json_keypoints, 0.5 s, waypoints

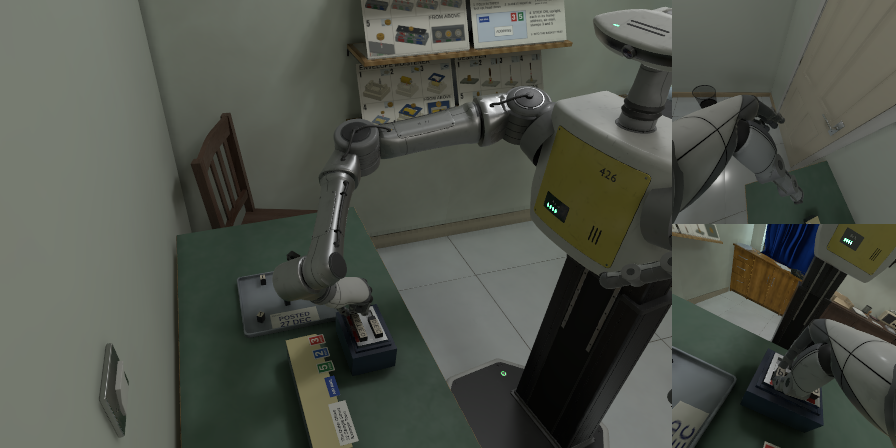R 552 -149 107, -15 -18 -97, -98 15 13, 4, tips 16 35 134, 17 63 135, 7 49 68, -11 46 61. L 502 380 583, 68 -32 -66, -19 -94 27, 104, tips 9 10 133, 25 -112 135, 6 -113 135, -11 -113 131. Base. Camera 888 542 939, -31 -73 -61, -92 39 0
{"right": {"points": [570.0, -127.3, 223.7, 563.5, -150.8, 105.5, 539.7, -147.1, 108.6], "thumb": [16.1, 35.5, 133.9], "index": [17.0, 63.3, 135.4], "middle": [7.0, 48.6, 67.6], "ring": [-10.7, 46.5, 60.5]}, "left": {"points": [420.0, 418.4, 661.9, 489.9, 321.1, 599.6, 513.2, 438.0, 566.2], "thumb": [8.8, 9.9, 133.1], "index": [24.9, -112.5, 134.8], "middle": [6.5, -112.5, 135.3], "ring": [-11.4, -113.3, 131.3]}, "base": [0.0, 0.0, 0.000]}

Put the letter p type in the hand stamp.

{"right": {"points": [551.4, -125.0, 217.7, 556.6, -149.6, 99.9, 536.9, -146.7, 100.1], "thumb": [17.1, 49.6, 129.8], "index": [18.9, 49.5, 130.7], "middle": [7.0, 48.6, 67.4], "ring": [-10.7, 46.6, 60.6]}, "left": {"points": [419.8, 418.0, 662.2, 489.7, 320.9, 599.7, 512.9, 437.7, 566.5]}, "base": [0.0, 0.1, 0.000]}
